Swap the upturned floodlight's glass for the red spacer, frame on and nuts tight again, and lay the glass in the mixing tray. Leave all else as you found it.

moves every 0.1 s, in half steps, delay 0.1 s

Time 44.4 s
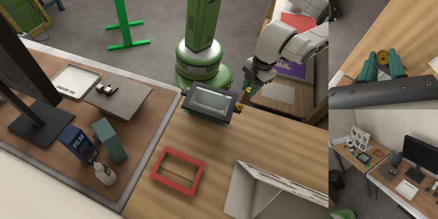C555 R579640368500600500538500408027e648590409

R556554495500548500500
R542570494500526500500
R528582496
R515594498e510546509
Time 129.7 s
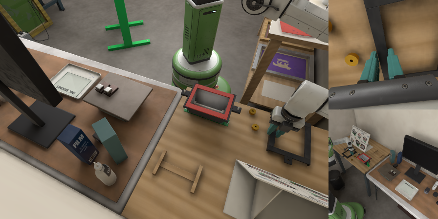C555 R604671339500600500591500459020e665605395

hold
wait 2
R500484500e499486496
R500464500500502500500e503472497
R500430500501512498500e502458494
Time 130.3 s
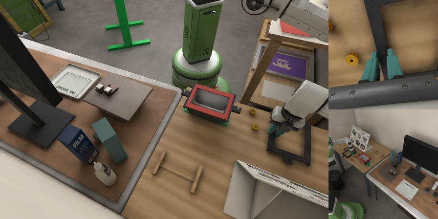C555 R605670339500600500591500459020e665604395

R499402502501524498500e503446497
R494394505500532500500e501436496
R489400507500534500500
R477416514500536500500
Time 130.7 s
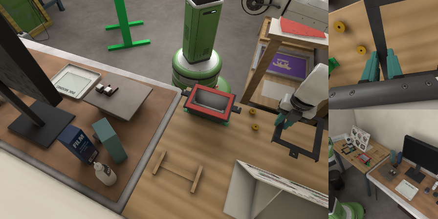C555 R604652339500600500584500445020e666593394

R463432524500538500500
R447452536501544498500
R433468546501550498500e480480477
R421484553500554500500e474488471
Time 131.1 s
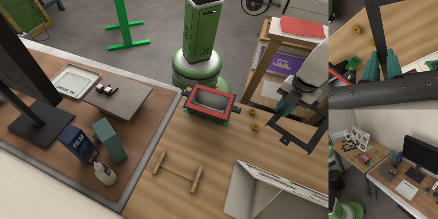C555 R597637344500600500565500424020e664586392

R412494558500554500500e465492464
R407500561500552500500
R407498561500552500500
R409498562502554501500
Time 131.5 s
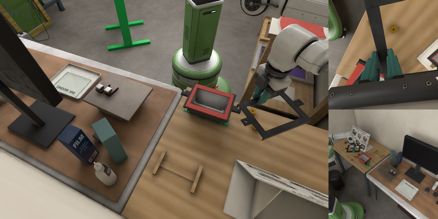C555 R579635356500600500530500405020e656584384

R409500562500554500500e428496448
R407498561500552500500e420492448
R407500561500552500500e416496448
R415508557500552500500e414504454
